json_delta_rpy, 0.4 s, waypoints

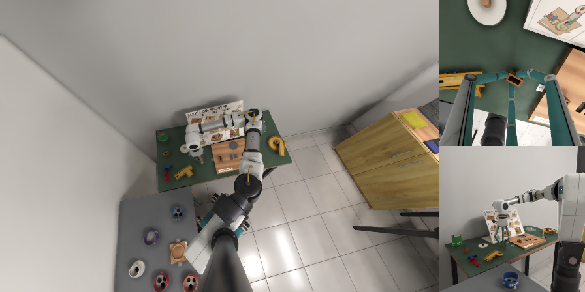R 417 -236 33, 0 0 -100, -72 -70 0, 20, tips 0 -16 199, 15 8 199, -14 8 199. Base. Head -48 64. Camera 54 -55 1048, 29 -32 -90, -74 -67 0

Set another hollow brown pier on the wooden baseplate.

{"arm": {"position": {"x": -27.9, "y": -33.2, "z": 42.0}, "rotation": {"roll": -0.1, "pitch": -0.2, "yaw": -13.1}, "grip": 0.03, "thumb": {"thumb_x": 0.0, "thumb_y": 7.0, "thumb_z": -2.1}, "index": {"index_x": -12.0, "index_y": -6.8, "index_z": -4.2}, "middle": {"middle_x": 12.1, "middle_y": -5.5, "middle_z": -3.6}}, "head": {"pan": 0.1, "tilt": 0.0}}
